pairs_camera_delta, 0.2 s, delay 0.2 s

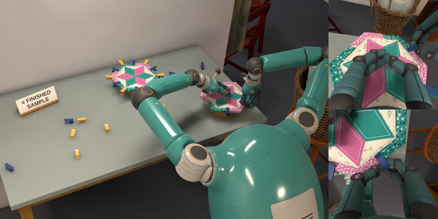R 377 -20 2013, 2 67 74, 89 -35 29, 0, tips 0 -5 145, 12 12 148, -12 5 146. L 286 -82 2052, 73 23 64, 46 53 -71, 0, tips 0 8 144, 12 -2 146, -12 0 142. Base. Camera 2182, 5 -74 -67

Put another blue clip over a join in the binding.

R: position x=+10 y=+3 z=-3 rotation rx=+0.2 ry=-0.3 rz=+0.4 grip=+12 thumb thumb_x=+0 thumb_y=-11 thumb_z=+0 index index_x=+0 index_y=+9 index_z=-1 middle middle_x=+0 middle_y=+10 middle_z=+0 | L: position x=-1 y=-4 z=-9 rotation rx=-1.2 ry=-0.2 rz=+0.9 thumb thumb_x=+0 thumb_y=+0 thumb_z=+0 index index_x=+0 index_y=+0 index_z=+0 middle middle_x=+0 middle_y=-6 middle_z=+4 | base forward=+0 left=+0 turn_left=+0.0
